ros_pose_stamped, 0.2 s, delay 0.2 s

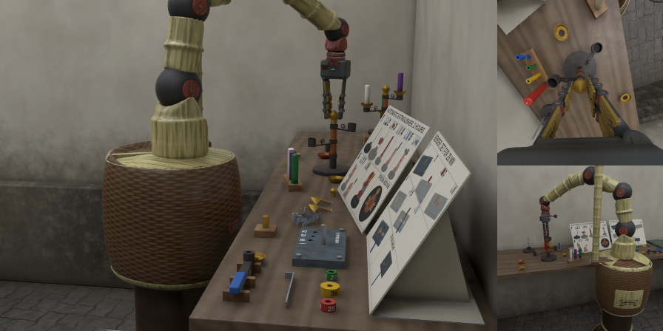R 299 571 208, 0 0 -100, -100 5 0, 30. Camera 945 -1457 499, -42 88 -22, 90 43 -1
pose: {position: {x: 0.2991, y: 0.5706, z: 0.2079}, orientation: {x: 0.689, y: -0.725, z: 0.000, w: 0.003}}
gripper: {position: 0.0299}

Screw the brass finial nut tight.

pose: {position: {x: 0.2993, y: 0.5707, z: 0.2081}, orientation: {x: 0.322, y: -0.947, z: 0.005, w: 0.000}}
gripper: {position: 0.0194}
